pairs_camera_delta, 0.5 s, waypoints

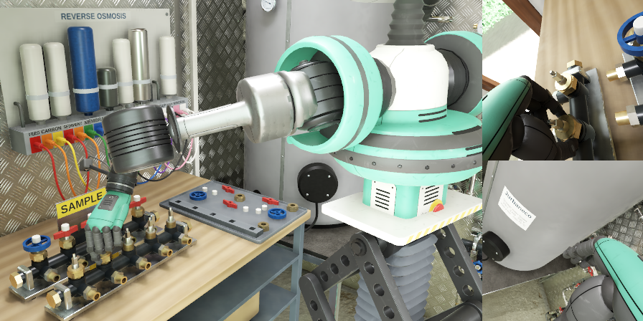R 448 -302 1241, -1 95 31, -13 -31 94, 96, tips 15 -12 123, 21 106 124, 4 106 125, -13 107 122, -28 104 102. L -298 204 978, -1 95 32, 28 -30 91, 14, tips 15 -27 124, 15 -68 125, 7 -44 71, -10 -40 62, -21 -39 56. Base. Camera 597, 1 -95 -32

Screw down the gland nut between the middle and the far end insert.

R: position x=+0 y=+0 z=+0 | L: position x=-2 y=+2 z=+0 rotation rx=-0.5 ry=+55.4 rz=+18.7 grip=-14 thumb thumb_x=+2 thumb_y=-20 thumb_z=-6 index index_x=+3 index_y=+19 index_z=-6 middle middle_x=+0 middle_y=+0 middle_z=-5 ring ring_x=+0 ring_y=-1 ring_z=-5 little little_x=+0 little_y=+0 little_z=-3 | base forward=+0 left=+0 turn_left=+0.0
